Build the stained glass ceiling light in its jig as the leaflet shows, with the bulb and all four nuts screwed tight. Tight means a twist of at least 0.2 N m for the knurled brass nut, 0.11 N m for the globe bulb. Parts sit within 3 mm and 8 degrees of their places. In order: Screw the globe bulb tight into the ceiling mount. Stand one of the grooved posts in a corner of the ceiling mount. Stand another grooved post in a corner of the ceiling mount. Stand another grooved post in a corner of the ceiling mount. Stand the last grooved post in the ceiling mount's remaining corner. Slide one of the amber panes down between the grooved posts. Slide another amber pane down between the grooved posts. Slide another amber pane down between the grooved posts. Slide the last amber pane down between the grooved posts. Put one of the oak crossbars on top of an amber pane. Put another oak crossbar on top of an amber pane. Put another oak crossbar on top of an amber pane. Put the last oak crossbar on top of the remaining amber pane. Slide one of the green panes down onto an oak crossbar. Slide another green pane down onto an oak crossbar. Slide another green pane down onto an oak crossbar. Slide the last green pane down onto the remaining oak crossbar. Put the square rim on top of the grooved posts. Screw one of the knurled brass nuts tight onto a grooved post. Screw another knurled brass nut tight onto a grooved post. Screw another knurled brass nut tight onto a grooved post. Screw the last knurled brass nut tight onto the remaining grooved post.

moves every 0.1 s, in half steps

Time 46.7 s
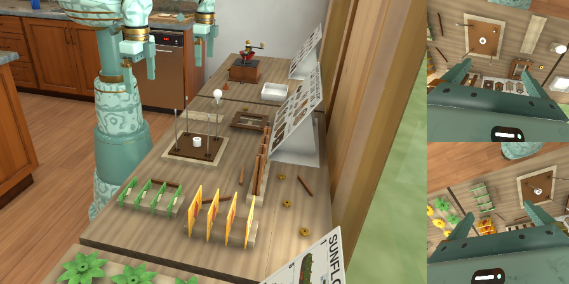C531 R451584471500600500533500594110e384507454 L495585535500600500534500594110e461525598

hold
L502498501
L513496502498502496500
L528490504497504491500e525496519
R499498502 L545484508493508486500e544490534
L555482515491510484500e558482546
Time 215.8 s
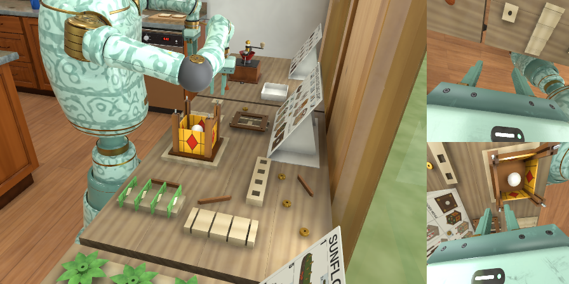C531 R507609521501600501401501515028e492567452 L478609633500600501476501403064e418553672

B506493568
B507493571
B507493571
B506493568
B506494562
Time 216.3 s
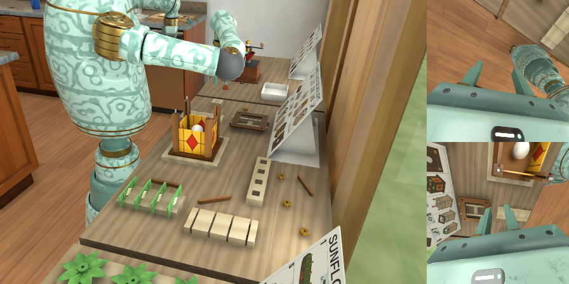C531 R511609546500600501401500488028e514567474 L453609646500600501502501400064e384553667

B505495554
B504496543
B503497529
B502498515
hold
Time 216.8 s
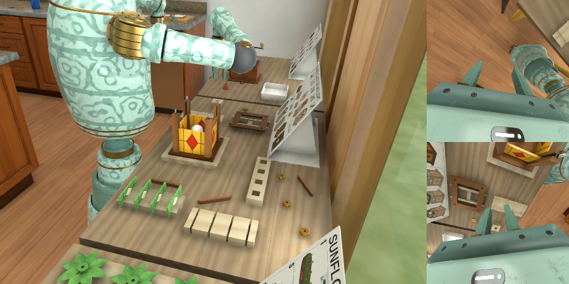C531 R510609559500600501403501475028e523567488 L439609650500600501516501401064e368553661

hold
hold
R501498498
R511496483
R523492465
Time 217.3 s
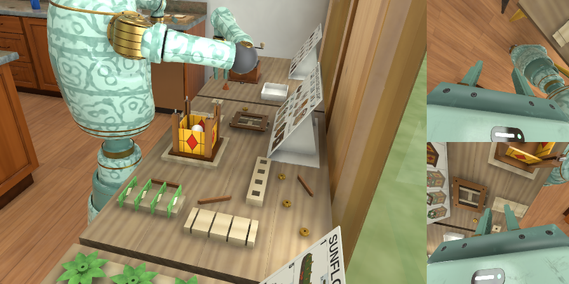C531 R511609557500600501403501475028e523567486 L439609650500600501516501401064e368553661

R545486436500502500500
R563484410
R573486395e494500395
R578490391e485506396
R579492389500502500500e479504402
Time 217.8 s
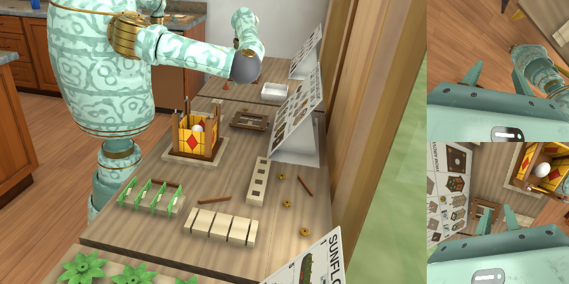C531 R530605530500600501403501476028e522566462 L439609649500600501516501401064e368553661

R579496389e475502411
R580500388e471502421
R580504388e469504431
R579510389498502499500e470506441
R579516389e473508453
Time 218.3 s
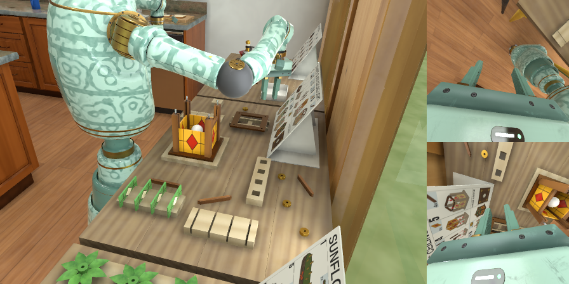C531 R550606503500600501403500477028e514567441 L439609649500600501516501401064e368553661

R578524391498502499500e477512466
R577532393
R573544398
R571558401499502497500
R565576411
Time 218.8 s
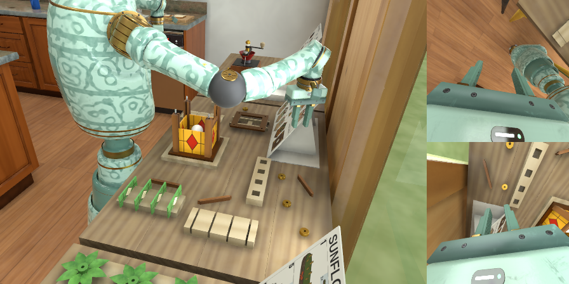C531 R572619471499600501402500478028e510572436 L439609649500600501516501401064e368553661

R556594424498502499500
R541612443
R525622466
R511622483
R503612495498502496500
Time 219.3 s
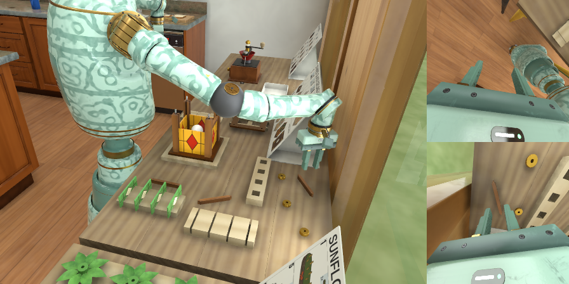C531 R580646460498600501402498479028e511582444 L439609649500600501516501401064e368553661

R500582500
R501552503
R499526504
hold
hold
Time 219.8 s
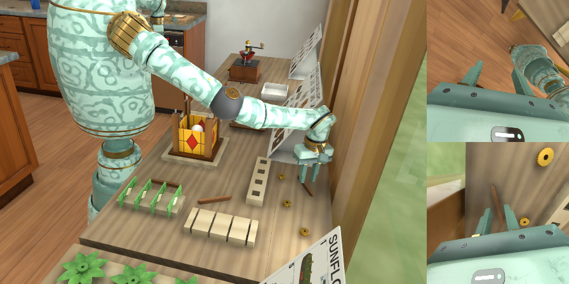C531 R580659460500600500402500480028e511587449 L439609649500600501516501401064e368553661

hold
hold
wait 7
R499510502
R498522503500498500500
R498528503
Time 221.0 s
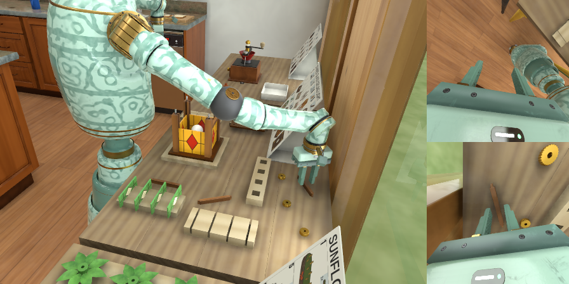C531 R580663461500600500402500479028e511588451 L439609649500600501516501401064e368553661

R499524502
R499514502
hold
hold
R499498497501500498472
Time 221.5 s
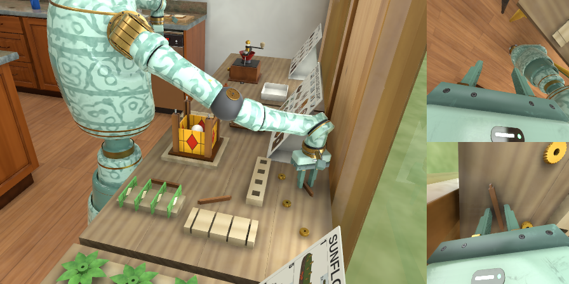C531 R580665461500600500402500479025e511589453 L439609649500600501516501401064e368553661

hold
hold
R499500502
hold
hold
hold
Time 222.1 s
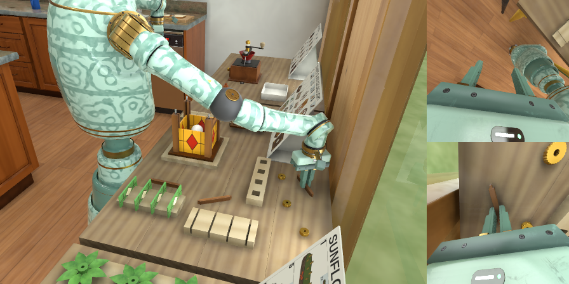C531 R580665461500600500402500479009e511589452 L439609649500600501516501401064e368553661

R500484500500498500500
R498464503500496500500
R486438510500490500500
R472416520500484500500
R456404533501478503500
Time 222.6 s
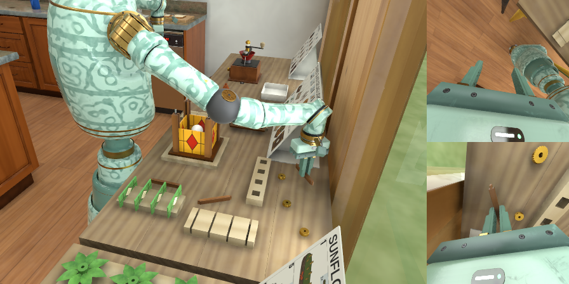C531 R577653463502600500404502472009e508586442 L439609649500600501516501401064e368553661

R441404545501476503500
R430410554501474503500
R421420560502474504500
R417428563502474504500
R415432566499472504500
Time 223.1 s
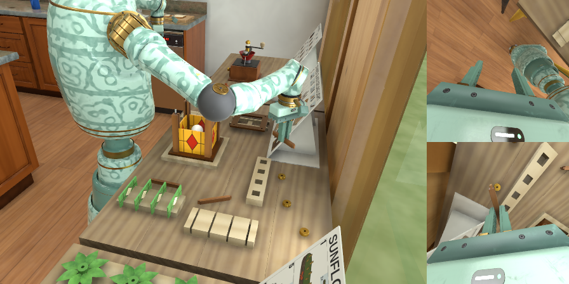C531 R560631477502600500412502452009e503577430 L439609649500600501516501401064e368553661

R413438569499472504500
R409444571501474503500
R407448570501474503500
R407450570501472503500
R407456575501472503500
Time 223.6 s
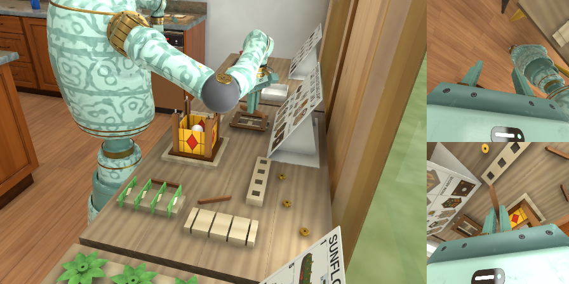C531 R533614497501600500430501429009e506572431 L439609649500600501516501401064e368553661

R404462578501470503500
R403466577501470503500
R403472577499470502500
R400484577499466502500
R403498577501466503500
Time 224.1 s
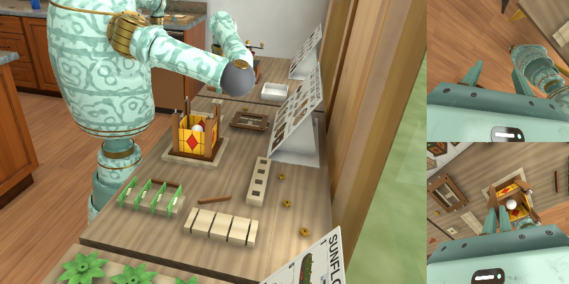C531 R507606518501600500453500412009e518569449 L439609649500600501516501401064e368553661

R418518565501468503500e524524590
R439536548500472500500e508542575
R465540527502480501500
R486534510502490501500
R496520502
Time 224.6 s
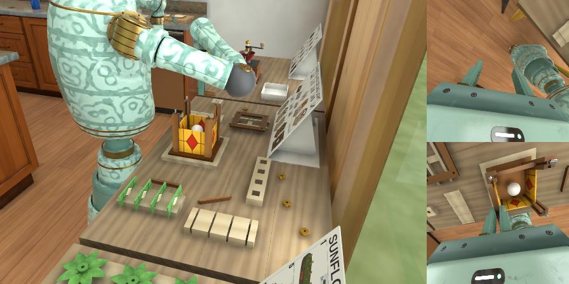C531 R493614529500600500473500404009e520577465 L439609649500600501516501401064e368553661

hold
hold
hold
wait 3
R501504498
R504512498
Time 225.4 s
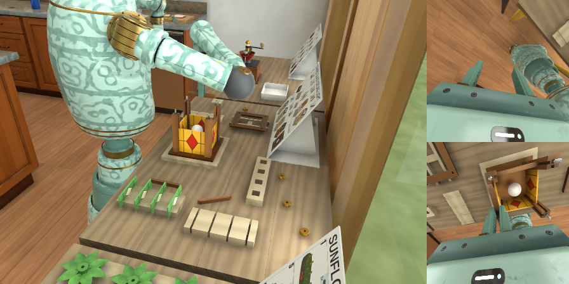C531 R493616529500600500473500404009e519579464 L439609649500600501516501401064e368553661

R504516498
R501518498
R498520499
R498518499
R500514500
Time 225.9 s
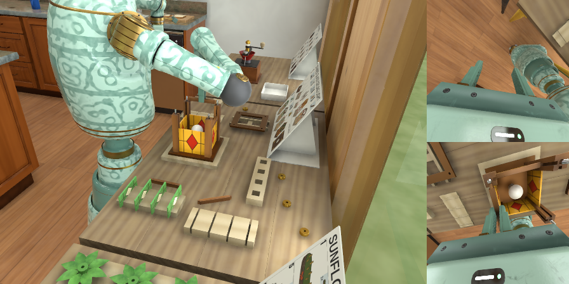C531 R493621529500600500473500404009e517583463 L439609649500600501516501401064e368553661

R500510500
R500510500
R498512499
R498512499
hold
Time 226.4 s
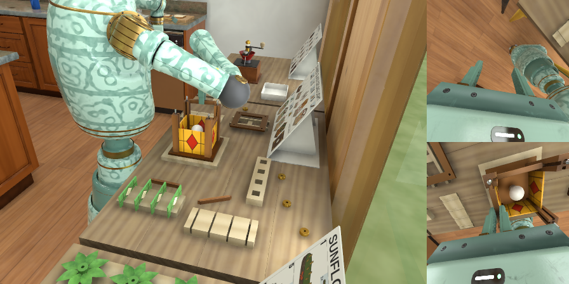C531 R493622529502600500473501404009e517584463 L439609649500600501516501401064e368553661

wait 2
R501504498
R502502497
hold
R499502497
R497502498
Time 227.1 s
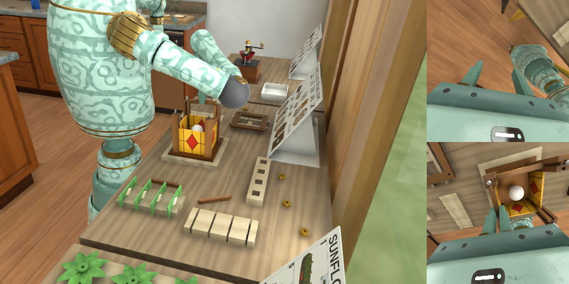C531 R494622529501600500473501404009e517585462 L439609649500600501516501401064e368553661

R494502498
R493502500
R496502502
R498502503
R501502503
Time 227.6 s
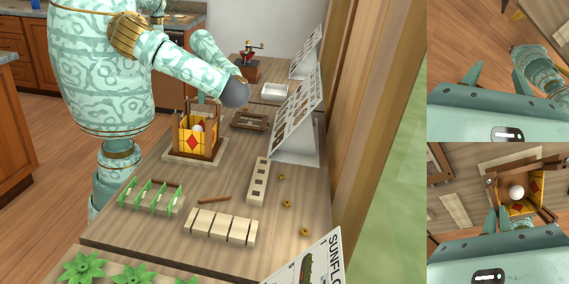C531 R493622529501600500473500404009e517584463 L439609649500600501516501401064e368553661

R502502501
R504502501
R504502498
R502502497e494510494
R501502496
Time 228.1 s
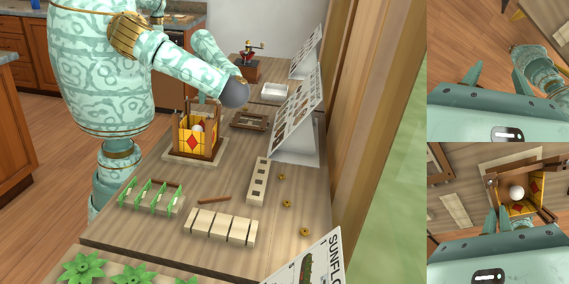C531 R494622529501600500473500404009e516585463 L439609650500600501516501401064e368553661

R499504494
R497506498
R497508501
R497510501
R497512501
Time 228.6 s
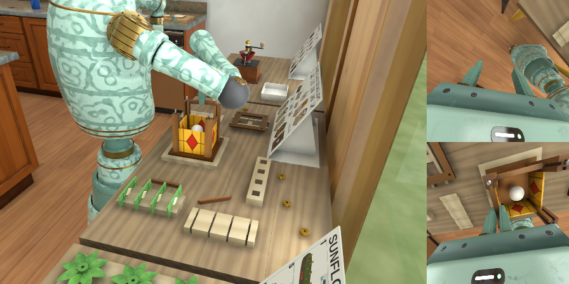C531 R494623529502600500473501404009e516585463 L439609649500600501516501401064e368553661

hold
hold
hold
R498496499
R498486499
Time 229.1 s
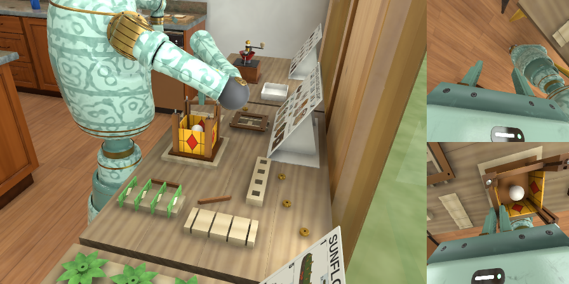C531 R493623529500600500473500404009e516586463 L439609649500600501516501401064e368553661

R498480499
R498478499
R500486500
hold
hold
hold
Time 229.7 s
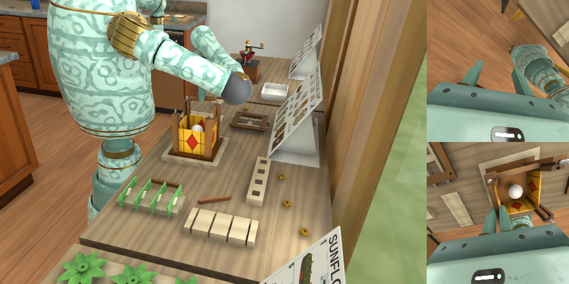C531 R493619529500600500473500404009e518582463 L439609649500600501516501401064e368553661

hold
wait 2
R497500501502500504500
R497502501503500509500
R500504500503500509500
R500504500
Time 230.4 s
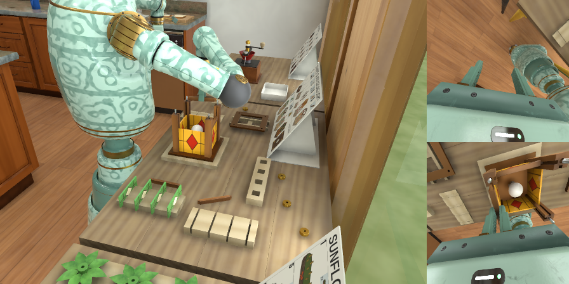C531 R493620529495600502473501404009e517584461 L439609649500600501516501401064e368553661

R498504499501500503500
R498506499
R500508500
R500508500
R500510500
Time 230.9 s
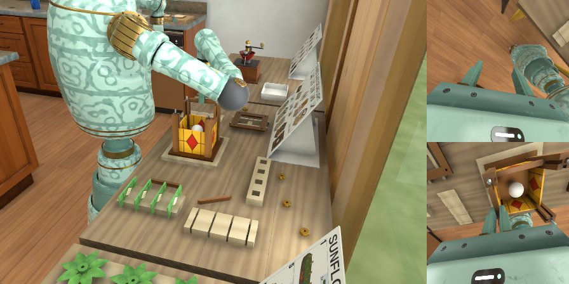C531 R493622529494600502473500404009e516586461 L439609649500600501516501401064e368553661

R500512500
hold
R498502499
hold
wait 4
R499498497
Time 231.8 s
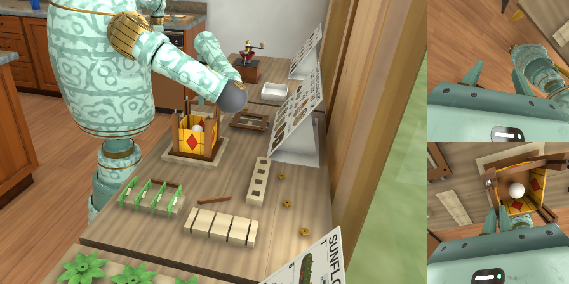C531 R493623529494600502473501404009e515587460 L439609649500600501516501401064e368553661

hold
hold
hold
R500510500e491516499
R500520500
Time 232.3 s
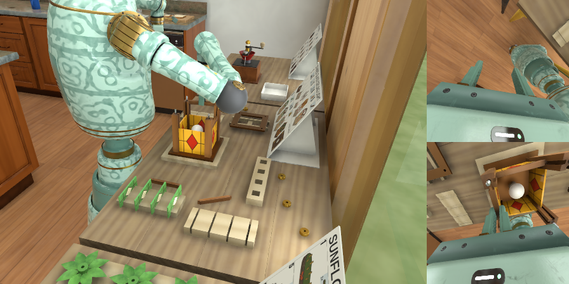C531 R493624529494600502473501404009e514588460 L439609649500600501516501401064e368553661

R498522499
R498520499
R498512499
R501504498
hold
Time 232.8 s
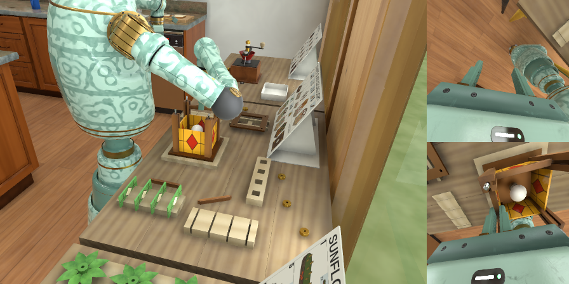C531 R493628529494600502473501404009e512592459 L439609649500600501516501401064e368553661

hold
R498510499
R498518499
R498512499
hold
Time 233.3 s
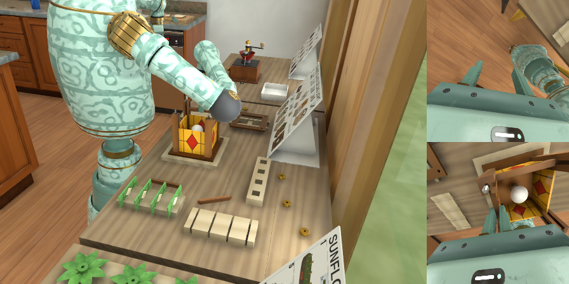C531 R493631529494600503473501404009e511594459 L439609649500600501516501401064e368553661

hold
R500508500
R501514498
R499510497
hold
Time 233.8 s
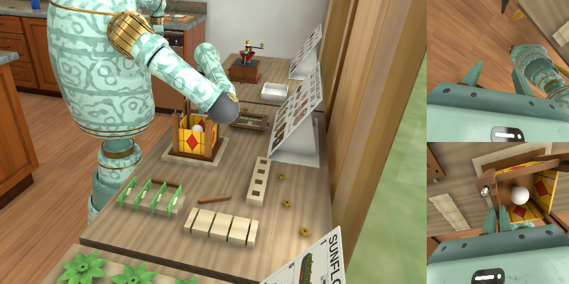C531 R493633529494600503473501404009e509595458 L439609649500600501516501401064e368553661

R498500499
hold
hold
R500506500
R498510499
R499506497
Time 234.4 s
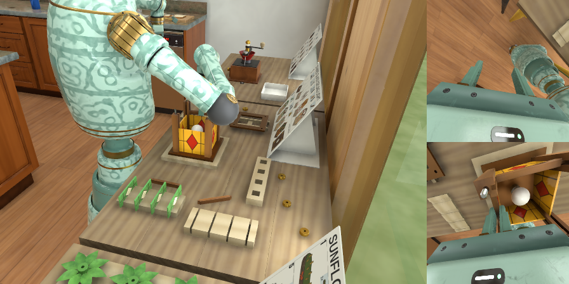C531 R493634529494600502473501404009e509596458 L439609649500600501516501401064e368553661

hold
hold
R498506499
R498512499
R501510498
